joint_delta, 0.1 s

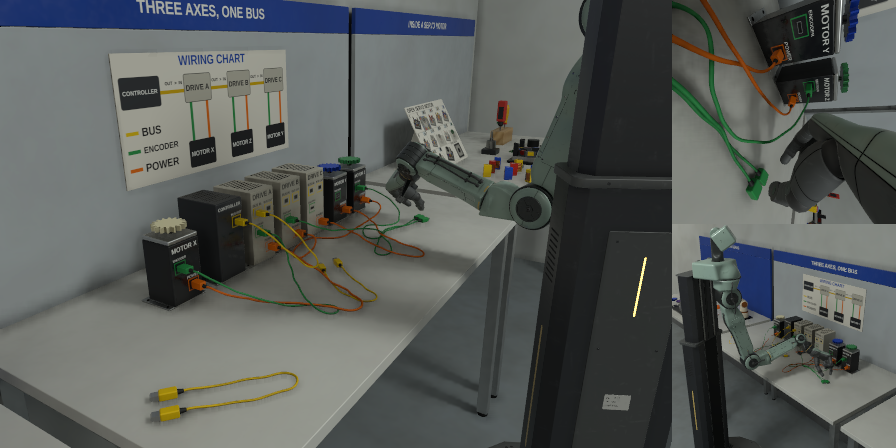R joints -53 10 96 -43 -71 -4, 534 337 53, 47 -50 -73, 73 69 0, 18, tips 20 30 149, 20 82 150, 8 52 89, -13 48 79. Torso joints 674. Base. Camera -1031 438 521, 94 8 -32, 9 -100 0

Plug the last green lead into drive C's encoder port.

R504506506520480481499t500499500i500500500m500500500r500500499 B500500500
